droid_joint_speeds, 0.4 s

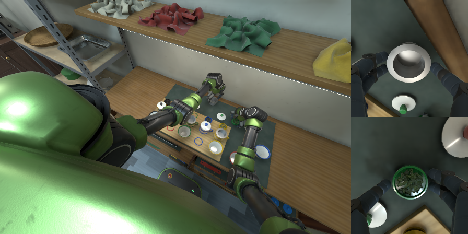R joints -4 21 84 25 -72 126, 668 -151 877, 14 -10 -98, -60 -80 0, 60, tips 0 -39 145, 12 38 146, -12 38 147. L joints -10 47 45 23 -59 142, 768 57 901, 0 0 -100, 74 -67 0, 66, tips 0 42 146, 12 -41 147, -12 -42 147. Torso joints 640. Base. Camera 95 33 1630, 45 25 -86, 49 -87 0

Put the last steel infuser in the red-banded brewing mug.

[0.00, 0.00, 0.00, 0.00, 0.00, 0.00, 0.53, 0.000, 0.000, 0.000, 0.000, 0.000, 0.000, 0.000, 0.000, 0.000, 0.00, -0.03, 0.20, -0.04, -0.15, 0.07, 0.60, 0.000, -0.008, -0.002, 0.000, 0.004, -0.003, 0.000, 0.002, -0.002, 0.000, 0.000, 0.000, 0.000]
